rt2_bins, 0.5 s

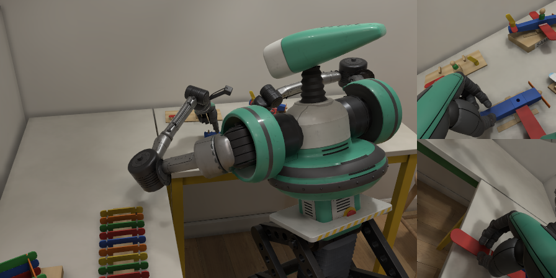R 396 56 38, -1 3 -100, 42 91 3, 11, tips 16 35 123, 23 60 124, 6 62 125, -11 43 56, -22 42 51. L 537 55 55, -13 -28 -95, -91 42 0, 3, tips 15 -34 124, 16 -60 126, 6 -44 75, -10 -40 66, -22 -39 60. Base. Camera -713 762 828, 76 -41 -50, -47 -88 1

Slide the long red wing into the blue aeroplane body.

0 128 124 128 130 127 134 255 128 128 128 128 128 128 128 128 128 128 128 128 128 128 128 129 127 120 129 130 133 247 128 128 128 128 128 128 128 128 128 128 128 128 128 128 128 128 128 128
